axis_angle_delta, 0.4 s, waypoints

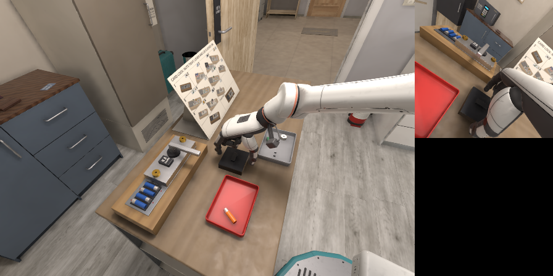R 624 -172 41, 1 1 -100, 99 10 1, 69, tips 21 5 177, 22 128 178, 8 62 106, -14 57 94, -30 55 85. Base. Camera 444 241 581, 41 -58 -70, -85 -53 -7

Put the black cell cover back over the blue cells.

position: 0.0 0.0 -1.5; rotation: -0.61 -0.15 -0.78 0.7; gripper: 6.9; thumb: 0.0 0.0 0.0; index: 0.0 0.0 0.0; middle: 0.0 0.0 0.0; ring: 0.1 0.0 -0.1; little: 0.0 0.0 0.0
base: 0.0 0.0 0.0
